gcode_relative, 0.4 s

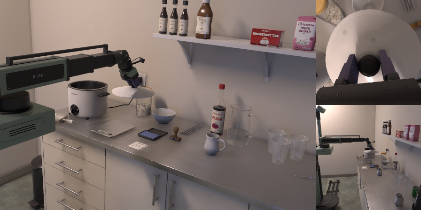R 825 32 279, 50 -12 -86, -23 -97 0, 44. Base. Camera -625 -1102 737, 79 53 -30, 57 -82 5

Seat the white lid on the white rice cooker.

G91 G1 X11.8 Y120.4 Z0.0 A0.0 B0.1 C7.7 S33.7
